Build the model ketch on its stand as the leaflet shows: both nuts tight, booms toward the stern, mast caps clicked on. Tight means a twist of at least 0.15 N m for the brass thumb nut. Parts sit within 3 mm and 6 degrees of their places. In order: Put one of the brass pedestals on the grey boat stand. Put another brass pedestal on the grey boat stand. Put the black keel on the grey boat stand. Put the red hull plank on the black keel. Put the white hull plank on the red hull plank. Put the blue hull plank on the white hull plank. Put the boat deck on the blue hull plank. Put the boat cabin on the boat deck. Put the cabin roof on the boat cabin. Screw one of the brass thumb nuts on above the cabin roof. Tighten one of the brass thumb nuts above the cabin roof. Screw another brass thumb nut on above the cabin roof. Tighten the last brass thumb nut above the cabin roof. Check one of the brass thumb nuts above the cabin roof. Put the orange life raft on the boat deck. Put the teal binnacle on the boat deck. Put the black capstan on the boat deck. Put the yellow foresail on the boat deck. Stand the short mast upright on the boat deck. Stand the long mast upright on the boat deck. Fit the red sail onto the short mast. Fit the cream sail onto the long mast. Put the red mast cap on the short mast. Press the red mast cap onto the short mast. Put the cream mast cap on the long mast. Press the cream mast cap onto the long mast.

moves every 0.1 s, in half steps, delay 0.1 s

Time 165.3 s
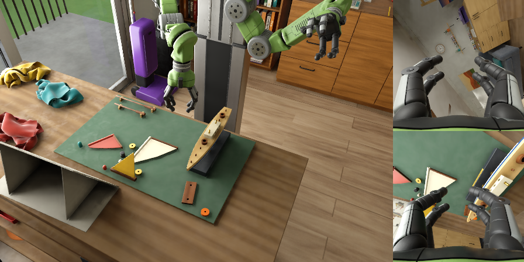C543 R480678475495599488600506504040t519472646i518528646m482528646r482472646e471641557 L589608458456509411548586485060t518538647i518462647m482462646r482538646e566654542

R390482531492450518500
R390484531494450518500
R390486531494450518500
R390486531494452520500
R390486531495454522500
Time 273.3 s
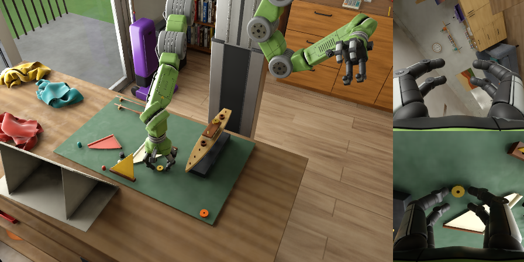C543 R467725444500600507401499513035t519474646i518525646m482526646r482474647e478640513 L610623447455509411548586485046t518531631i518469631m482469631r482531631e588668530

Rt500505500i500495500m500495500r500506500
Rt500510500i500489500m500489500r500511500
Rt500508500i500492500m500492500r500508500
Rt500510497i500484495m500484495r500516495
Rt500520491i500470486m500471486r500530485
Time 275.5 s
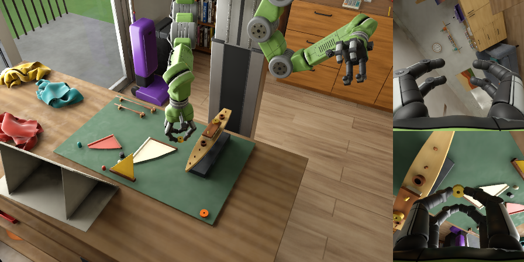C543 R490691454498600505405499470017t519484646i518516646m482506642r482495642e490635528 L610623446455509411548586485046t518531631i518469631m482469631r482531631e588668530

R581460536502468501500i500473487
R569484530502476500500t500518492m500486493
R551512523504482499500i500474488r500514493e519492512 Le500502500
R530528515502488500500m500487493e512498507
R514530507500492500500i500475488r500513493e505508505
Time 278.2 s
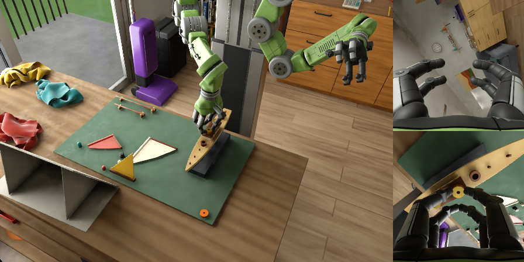C543 R509692461496600506416500446017t519484646i518517646m482506642r482495642e497635533 L610623446455509411548586485046t518531631i518469631m482469631r482531631e588668530

hold
hold
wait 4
R505500505500546500500
R512500507500594500500
R514500505500610500500
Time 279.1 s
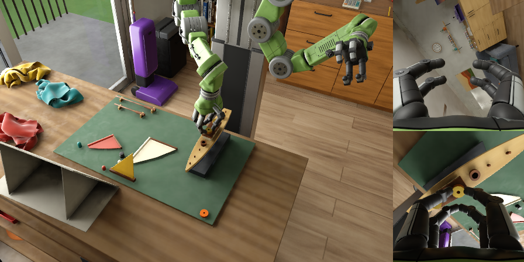C543 R510692462498600507406500467017t519484646i518517646m482506642r482495642e497636533 L610623446455509411548586485046t518531631i518469631m482469631r482531631e588668530

R513500503500612500500
R512500499500610500500
R511500495500610500500
R509500494500612500500
R506500492498612500500
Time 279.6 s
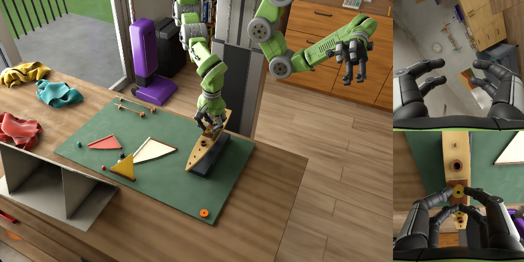C543 R514692460505600505432499573017t519483646i518516646m482506642r482495642e497643532 L610623446455509411548586485046t518531631i518469631m482469631r482531631e588668530

R504500491498612500500
R502500489500610500500
R497500488500612498500
R495500489500612498500
R492500492500612500500
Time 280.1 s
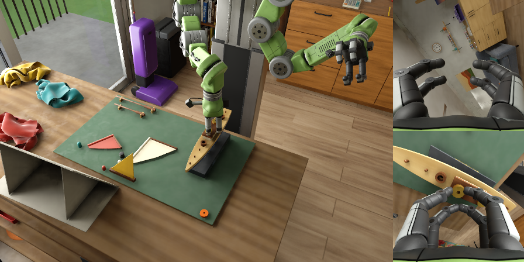C543 R515692457507600499519500598017t519483646i518516646m482506642r482495642e497649531 L610623446455510411548586485046t518531631i518469631m482469631r482531631e588668530

R490500492500612500500
R486500495500612500500
R485500497500612500500
R484500500500612500500
R482500502500612500500
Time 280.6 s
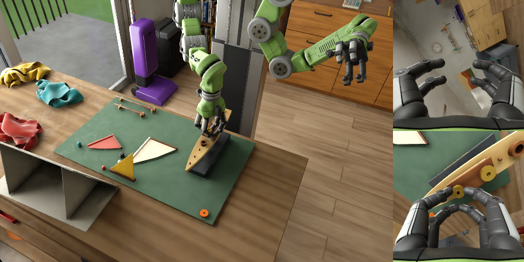C543 R512692454503600494595499532017t519483646i518517646m482506642r482495642e497653531 L610623446455510411548586485046t518531631i518469631m482469631r482531631e588668530

R483500506500612500500
R484500510500612500500
R486500512500612500500
R487500515500612500500
R490500517500610500500
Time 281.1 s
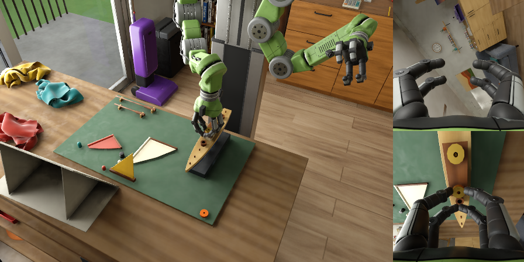C543 R508692455496600494574499433017t519484646i518517646m482506642r482495642e497655530 L609623446455510411548586485046t518531631i518469631m482469631r482531631e588668530

R494500518500610500500
R496500519502612500500
R498500519502612500500t499516493i501474489
R502500518500610500500
R504498516500602502500
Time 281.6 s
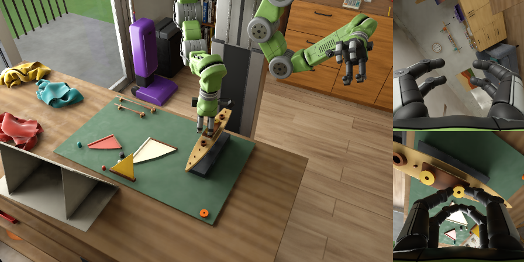C543 R507692459494600501478500402017t518484646i518517646m482506642r482495642e498656530 L610623446455510411548586485046t518531631i518469631m482469631r482531631e588668530

R503498512500564500500
R499500506500524500500
hold
hold
R499500502500496500500t500512495i500480492m500491495r500510495
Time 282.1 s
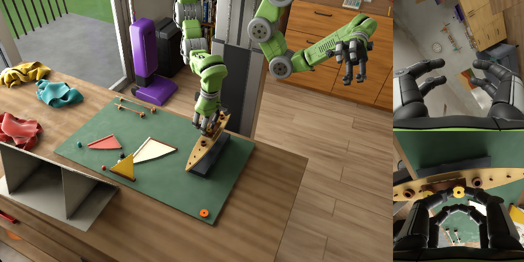C543 R508692460494600504442500418017t518484646i518518646m482506642r482495642e498655530 L610623446455509411548586485046t518531631i518469631m482469631r482531631e588668530

R499500502500494500500t500504499i500493498m500497499r500503499
R497500503500494500500t500499500i500501500m500501500r500499500
R497498503500488500500t500499500i500501500r500499500e499490502 Le500502500
R495492497500450500500t500498500i500501500m500501500r500498500
R492486492500410500500t500498500i500502500m500502500r500498500
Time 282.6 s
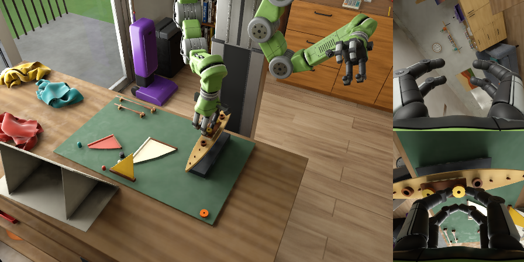C543 R508692460494600503451500413022t518482646i518520646m482508643r482493643e498653530 L610623446455509411548586485046t518531631i518469631m482469631r482531631e588668530

R493490489500390500500t500496500i500503500m500503500r500497500
R499494486500388500500i500503500m500503500
R503498487500388500500t500499500i500501500m500506501r500494501
R507498488500388500500m500509503r500491503
R508498492500388500500t501500500m500509503r500490503
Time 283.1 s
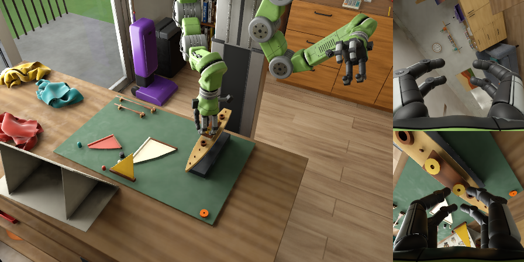C543 R507691456494600497549500413028t518479646i518523647m482513643r482488643e497651530 L610623446455509411548586485046t518531631i518469631m482469631r482531631e588668530

R511496493500388500500m500507502
R513498495500388500500t500499500m500504501r500495501
R516500498500388498500m500503501
R515498503500388498500
R514498505500386500500
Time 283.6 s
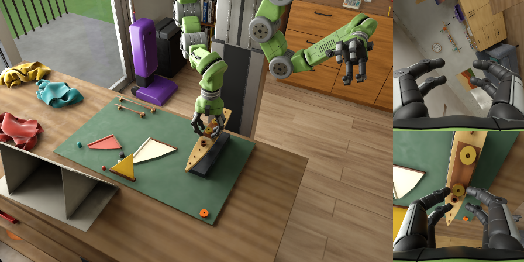C543 R511691454500600494600500501029t518478646i518523647m482522646r482478646e497648531 L610623446455509411548586485046t518531631i518469631m482469631r482531631e588668530

R514498507498388500500
R513498511500388500500
R510498514500388500500
R508498517500388500500
R505500519500388500500
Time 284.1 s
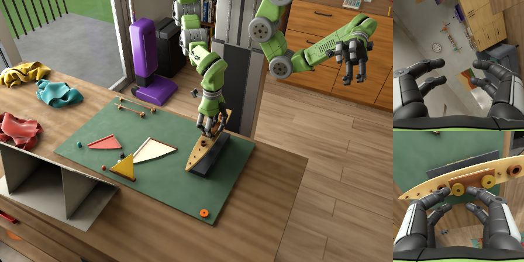C543 R515691456506600497548500588029t518478646i518523647m482522646r482478646e497645532 L610623446455509411548586485046t518531631i518469631m482469631r482531631e588668530

R502498518500388500500
R498498517500388500500
R494498518500388500500
R490498517500388500500
R489500515500388500500
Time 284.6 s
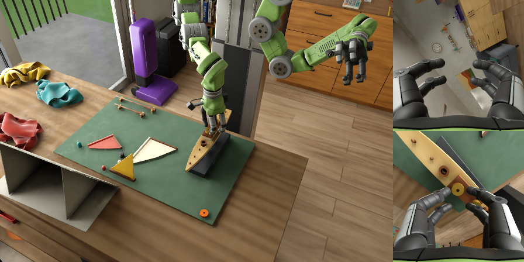C543 R515691460506600504447500585029t518478646i518523647m482522646r482478646e497639533 L610623446455509411548586485046t518531631i518469631m482469631r482531631e588668530

R487506514500388500500
R486510510500396500500
R491506504500434500500
R497500503
hold
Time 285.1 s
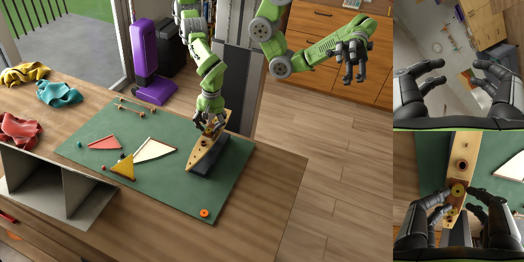C543 R512692462501600507402500518029t518478646i518523647m482522646r482478646e497635534 L610623446455509411548586485046t518531631i518469631m482469631r482531631e588668530

R499498502500500500500
hold
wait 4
R501500504500502500500t500504500i500495500m500495500r500504500
R501500504500506500500
R500498502500508500500t500504500m500496500
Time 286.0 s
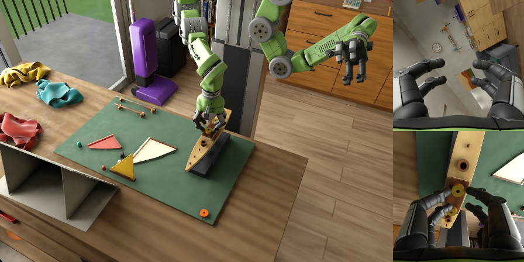C543 R512692462501600507402500520023t518480646i518520647m482519646r482481646e497636534 L610623446455509411548586485046t518531631i518469631m482469631r482531631e588668530

R500498502500516500500t500505498i500491497m500492497r500508497
R506498499498552500500t500513495i500480492m500482492r500518493
R509498496498590500500t500517493i500476489m500478490r500522490
R511498493500606500500t500514494i500480491m500487494r500513494
R510498491500610500500t501514495i500482493m500493498r500507498
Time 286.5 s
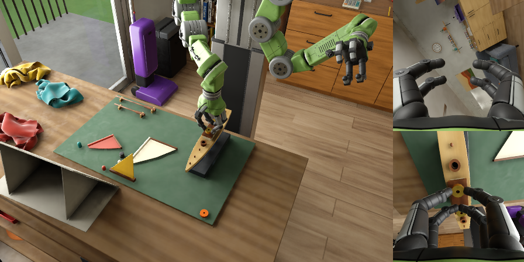C543 R514692461504600505430499571018t518482646i518516646m482505641r482494641e497639533 L610623446455509411548586485046t518531631i518469631m482469631r482531631e588668530

R508498490498612500500t501511496i500485494m500497499r500504499
R503498489498612500500t501509497i500487496m500498500r500502500
R499498488500612498500t500508498i500490497m500501501r500500501
R497498486500612498500t500506498i500492497m500503501r500498501
R493498487500612500500t500505499i500494499m500504502r500496502
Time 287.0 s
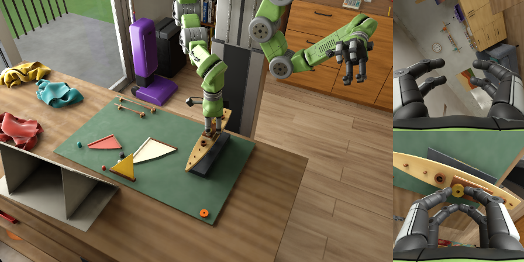C543 R515692457507600499527500596019t518482646i518517646m482507643r482492643e497646532 L610623446455509411548586485046t518531631i518469631m482469631r482531631e588668530

R489498490500612500500t500504499i500496499m500505502r500495502
R488500493500612500500t500503499i500497499m500505502r500494502
R488500493500612500500t500502499i500497499m500504501
R485500497500612500500i500498499m500504501r500496501
R484498500500612500500t500501500
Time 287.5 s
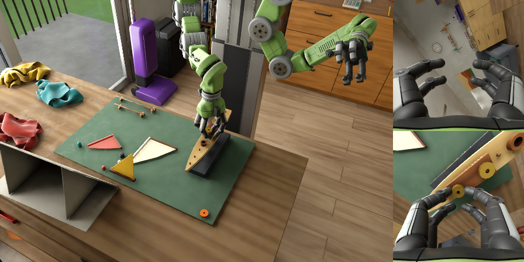C543 R512692454502600494597499523020t518482646i518518647m482514645r482486646e497650531 L610623446455509411548586485046t518531631i518469631m482469631r482531631e588668530

R484498504500612500500i500497499r500499500
R485500506500610500500t500503499i500494498m500498499r500502499
R485500508500610500500t500504498
R486498512500612500500m500497499
R487498515500612500500t500505498i500493498m500497499r500503499
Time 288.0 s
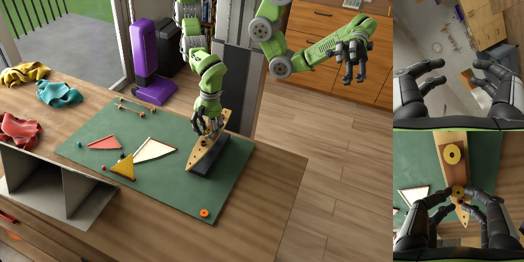C543 R508693455496600495568500427020t518482646i518518646m482513645r482486645e497653530 L610623446455509411548586485046t518531631i518469631m482469631r482531631e588668530

R490498517500612500500t500506498i500490497m500495499r500505498
R494498518500612502500i500489497m500495499
R496498519500610500500i500490497m500497499e502494500 Le500502500
R500498518500610500500t500505499i500491497m500501500r500500501e500494500
R502500518500604500500t500504499i500493498m500503501r500498501e500498498
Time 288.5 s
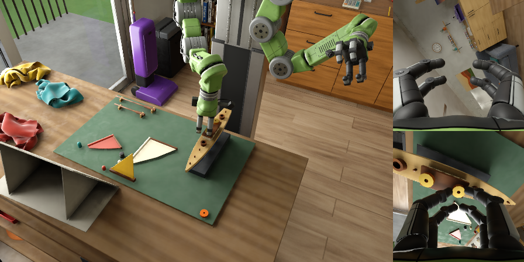C543 R507692459494600502470500405019t518483646i518518647m482508643r482491644e498653530 L610623446455509411548586485046t518531631i518469631m482469631r482531631e588668530

R501500512500564500500t500503500i500495499m500504502r500496502
R499498506500522500500t500502500i500496499m500504502r500496502
Rm500504501r500496501
R497500505t500502499i500497499
Rt500501499m500503500r500498500
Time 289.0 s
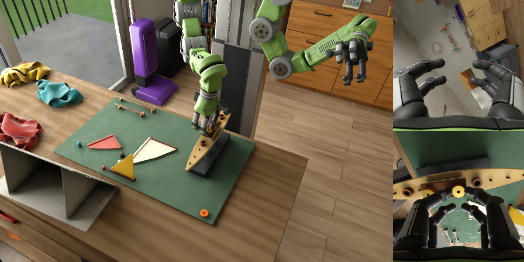C543 R508692460494600504444500417020t518482647i518519647m482514646r482486646e498653530 L610623446455509411548586485046t518531631i518469631m482469631r482531631e588669530

Ri500498499m500501500
R499500502500498500500t500501500i500499500m500499500r500501500
R499500502500496500500t500499500i500501500m500499500r500501500
R499498502500494500500m500501500r500499500
R498496500500482500500t500498500i500502500m500502500r500498500
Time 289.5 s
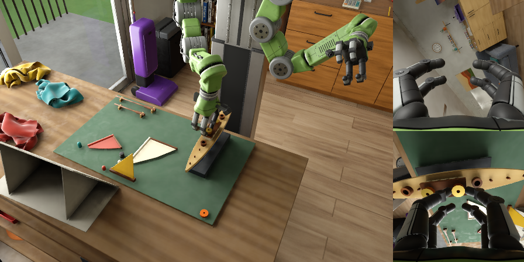C543 R507693460494600504447500415023t518481647i518520647m482514646r482485646e497653530 L610623446455509411548586485046t518531631i518469631m482469631r482531631e588669530

R497490495500442500500t500497500i500503500m500503500r500497500
R496486491500404500500t500496500i500503500m500505500r500495500
R499490488500390500500t500498500m500505501r500495501e500480502 Le500502500
R501496487500390500500m500505501r500495501
R505498486500388500500
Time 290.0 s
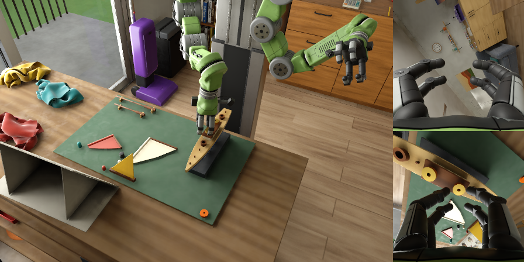C543 R507691457493600499525500403030t518477647i518523647m482520646r482479646e497650531 L610623446455509411548586485046t518531631i518469631m482469631r482531631e588669530

R505500488500388500500
R508498492500388500500
R511498493500388498500
R514498497500390498500
R514498499498390500500
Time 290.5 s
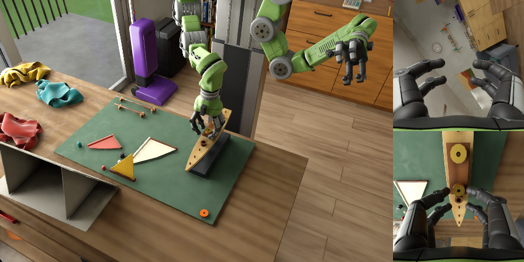C543 R510691454499600494597500475030t518477647i518523647m482522646r482478647e497648531 L610623446455509411548586485046t518531631i518469631m482469631r482531631e588669530

R515498503498388500500
R516498506500388500500
R515498509500388500500
R511498512500388500500
R508500517500388500500
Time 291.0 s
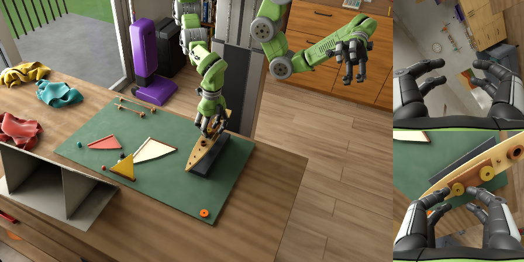C543 R514691455505600496569500572030t518477647i518523647m482522646r482478647e497644532 L610623446455509411548586485046t518531631i518469631m482469631r482531631e588669530

R506500517500388500500
R504498517500388500500
R500498518500388500500
R496498519500388500500
R494498518500388500500
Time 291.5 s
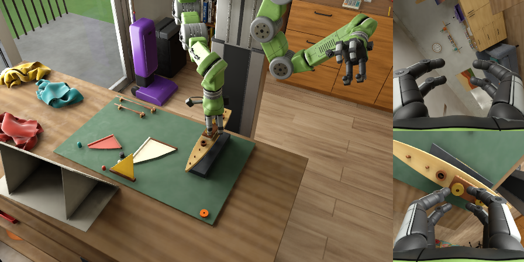C543 R515691459506600502471500596030t518477647i518523647m482522646r482478647e497640533 L610623446455509411548586485046t518531631i518469631m482469631r482531631e588669530

R491498515500388500500
R489500513500388500500
R486506512500388500500
R486510510500402500500
R491506506500444500500
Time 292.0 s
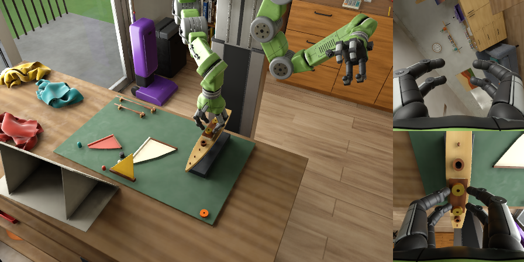C543 R512692462502600507403500525030t518477647i518523647m482522646r482478647e497634534 L610623446455509411548586485046t518531631i518469631m482469631r482531631e588669530

hold
hold
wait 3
Rt500505500i500494499m500495500r500505500
R500498500498504500500t500507498i500488496m500490497r500510497
R500498500498506500500t500502500i500497500m500499500r500502500
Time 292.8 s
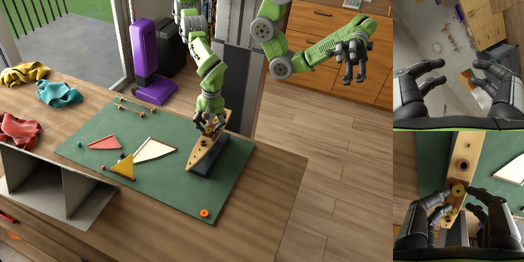C543 R512692462501600507402500518024t518480647i518520647m482520646r482480646e497634534 L610623446455509411548586485046t518531631i518469631m482469631r482531631e588669530

R500498502500516500500t500503499i500496499m500497499r500503499
R506498499500552500500t500509497i500488496m500490497r500510497e501496496 Le500502500
R511500495500590500500t500515494i500479491m500481492r500519492
R513498493500608500500
R510498491500610498500t501513496i500482493m500492497r500508497
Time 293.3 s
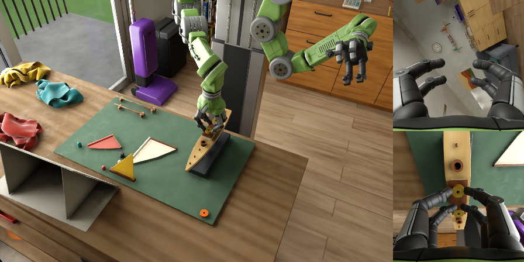C543 R514693461504600505429499570018t518483646i518517646m482506642r482494642e497636533 L610623446455509411548586485046t518531631i518469631m482469631r482531631e588669530

R506498490498610499500t501510497i500485495m500497500r500503500
R503498489498612500500t500507498i500488496m500500501r500500501
R501500487500612500500t500506498i500491497m500502501r500497501
R499500486500612500500t500504498i500494498m500504501r500496501
R495498487500610500500t500503499i500495499m500505502r500495502
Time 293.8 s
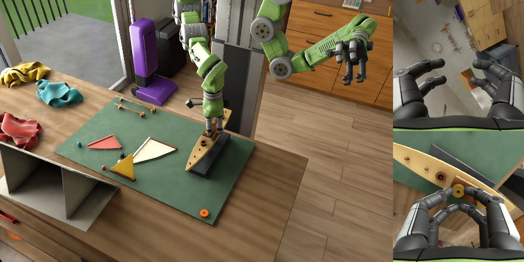C543 R515693456506600499526500597019t518483646i518518646m482508643r482491643e497643532 L610623446455509411548586485046t518531631i518469631m482469631r482531631e588669530

R491498490500610500500t500502499i500496499m500506502r500495502
R487498491500612500500t500502500i500497500m500505502r500495502
R486500493500612500500t500501500
R485500497498612500500m500502501
R485500499498610500500i500497499m500502500r500498500
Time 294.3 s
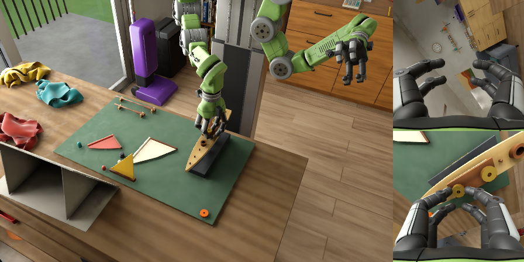C543 R513693454502600494594500535020t518482647i518519647m482514646r482486646e497647531 L610623446455509411548586485046t518531631i518469631m482469631r482531631e588669530

R484500504500610500500i500498499m500502500
R483500506500610500500
R483498508500612500500i500497499
R486498512500612500500t501503499i500494498m500497499r500502499
R489500513498610500500t501504499i500493498m500496499r500504499
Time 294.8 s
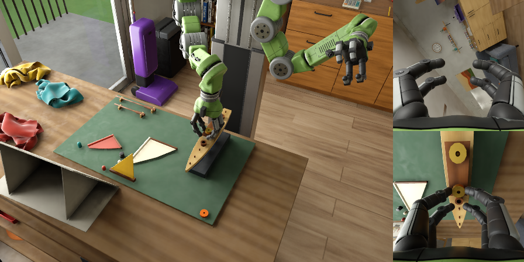C543 R508693454496600495577500436021t518482647i518519647m482516646r482484646e497650531 L610623446455509411548586485046t518531631i518469631m482469631r482531631e588669530

R492498516498610500500i500492498m500496499r500504499
R494498518500610500500t500505498
R496500519500612500500t500504499i500494498m500499500r500501500
R500500518500612500500t500503499i500495499m500501501r500499501
R504498516500602500500t500502499i500496499m500502501r500497501
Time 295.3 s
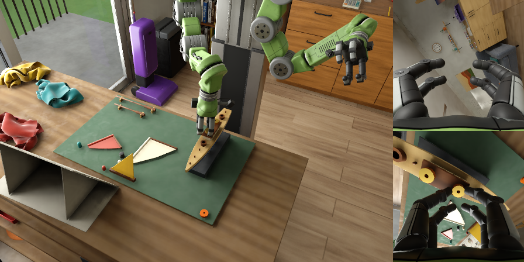C543 R507693458493600501483500401020t519482647i518518647m482512645r482488645e498653531 L610623446455509411548586485046t518531631i518469631m482469631r482531631e588669530

R503498512500564500500i500497499m500503501
Rt500502499
Ri500498499r500498500
Ri500496499r500499500
Rm500499500r500501500
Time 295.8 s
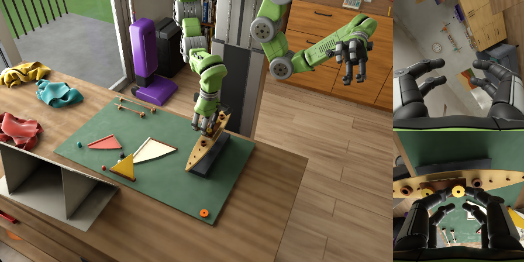C543 R508693460494600504447500415021t519482646i518519647m482515646r482484646e498653530 L610623446455509411548586485046t518531631i518469631m482469631r482531631e588669530

Rt500501500i500499500r500501500
R499498502500496500500t500499500i500501500m500501500r500500501
Rt500498500i500501500m500502500r500498500
R498498500500488498500t500498500i500502500m500503500r500497500
R495492495500450498500t500497500i500503500m500503500r500497500
R496486491500410500500m500505500r500496500
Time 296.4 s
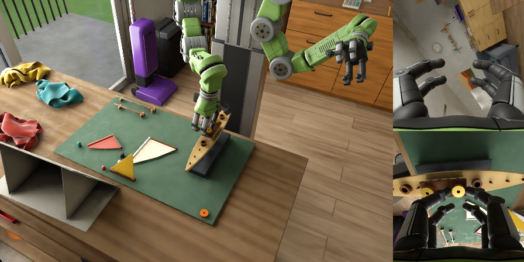C543 R507692459494600503456500410025t519479647i518520647m482517646r482483646e497652530 L610623446455509411548586485046t518531631i518469631m482469631r482531631e588669530

R497490488500392500500r500496500
R501496487500390500500m500504501
R503498487498388500500r500497501
R507498488498388500500
R508498492500388500500
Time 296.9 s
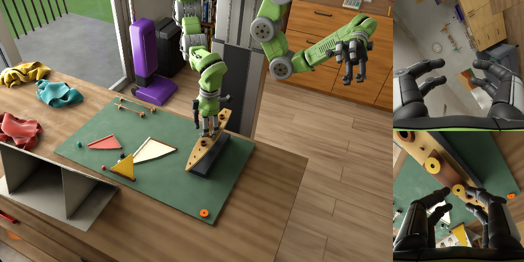C543 R508691455495600496562500421029t519478647i518523647m482522647r482478647e497650531 L610623446455509411548586485046t518531631i518469631m482469631r482531631e588669530

R511498493500388500500
R514498497500388500500
R516498498500390500500
R515500503500390500500
R514498507500388500500
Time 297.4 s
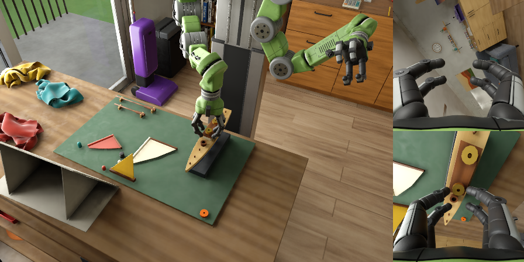C543 R511691453500600494600500505029t519478647i518523647m482522647r482478647e497648531 L610623446455509411548586485046t518531631i518469631m482469631r482531631e588669530

R513498509500388500500
R511498512500388500500
R510498514500390500500
R508498517500390500500
R504498517500388500500
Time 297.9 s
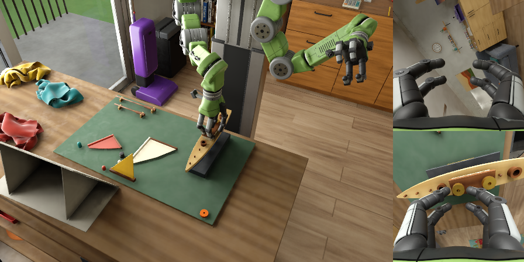C543 R515691456506600498536500593029t519478647i518523647m482522647r482478647e497644532 L610623446455509411548586485046t518531631i518469631m482469631r482531631e588669530

R500498518500388500500
R498498517500390500500
R494500518500388500500
R492498516500388500500
R489498515500388500500
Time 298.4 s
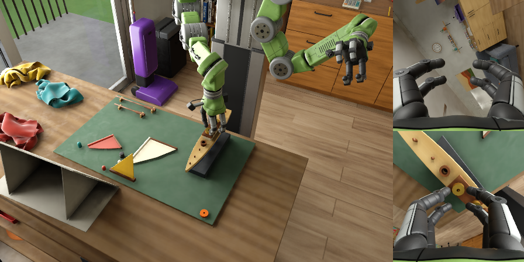C543 R515691460505600504444500583029t519478647i518523647m482522647r482478647e497639533 L610623446455509411548586485046t518531631i518469631m482469631r482531631e588669530

R486506512500388500500
R486512510500396500500
R489506507500436500500
hold
hold
